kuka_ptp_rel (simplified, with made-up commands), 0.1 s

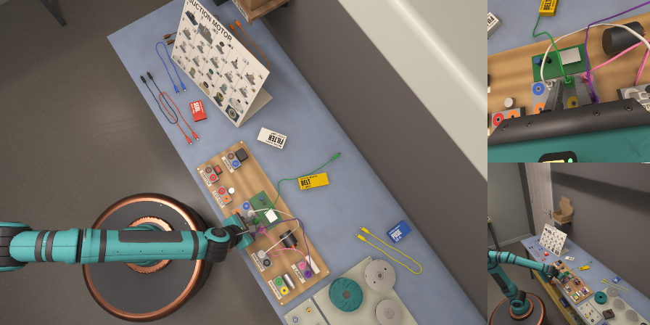R joints 55 -20 135 36 35 124, 398 -353 52, 59 -26 -77, -39 -92 1, 24. Base. Camera 328 -370 1268, 18 14 -97, 57 -82 -1

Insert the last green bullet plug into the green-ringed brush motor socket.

PTP_REL {A1 0.18, A2 -0.55, A3 -0.18, A4 -0.46, A5 0.69, A6 0.48}
